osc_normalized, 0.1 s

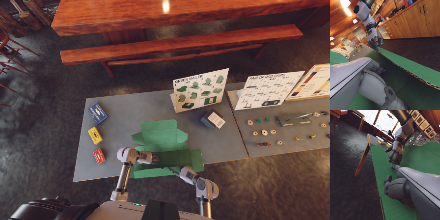R 102 -124 821, -2 11 -99, 38 92 10, 0, tips 31 83 87, 31 147 91, 5 41 64, -11 38 59, -27 36 54. L 155 117 810, -6 -13 -99, -1 99 -13, 96, tips 47 29 112, 26 -105 125, 5 -109 126, -16 -106 122, -40 -102 103. Base. Head 8 68. Camera 216 9 1693, 37 5 -93, 14 -99 0

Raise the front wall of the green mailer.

[-0.070, 0.000, 0.007, 0.058, -0.070, -0.054, 1.00, 0.000, 0.000, 0.000, -0.004, -0.022, 0.031, 0.000, 0.000, 0.000, 0.000, 0.000, 0.000, 0.000, 0.000, 0.000, 0.000, 0.000, 0.000, 0.000, 0.000, 0.000, -1.00, 0.000, 0.000, 0.000, 0.000, 0.000, 0.000, 0.000, 0.000, 0.000, 0.000, 0.000, 0.000, 0.000, 0.000, 0.000, 0.000, 0.000, 0.000, 0.000, 0.000]
